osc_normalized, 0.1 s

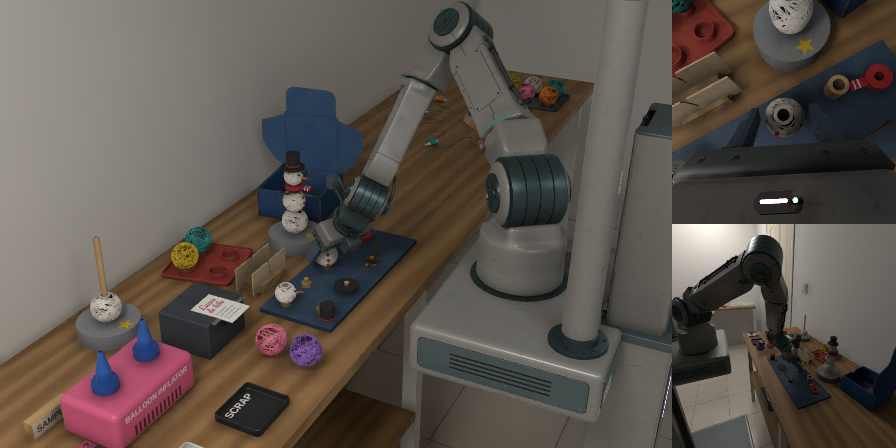R 504 -131 47, 54 -26 -80, -43 -90 0, 63. Base. Camera -260 1284 952, 41 -79 -46, -89 -46 -1

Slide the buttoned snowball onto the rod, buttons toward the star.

[-0.003, -0.003, -0.006, 0.000, 0.000, 0.000, -0.15, 0.000, 0.000, 0.000]
